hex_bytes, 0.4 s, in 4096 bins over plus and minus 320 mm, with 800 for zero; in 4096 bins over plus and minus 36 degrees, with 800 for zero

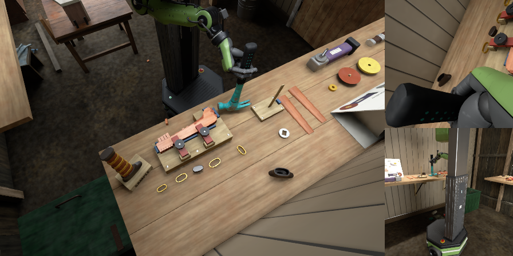R 204 552 489, 95 24 -21, -31 51 -80, 0, tips 4 50 118, 23 52 124, 9 57 125, -8 42 49. Base. Camera 1623, -1 90 43, 100 1 0

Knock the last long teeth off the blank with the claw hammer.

80C8508017E48A5902FFF7F77F98028018068077FE7FF7F8800800800800800800
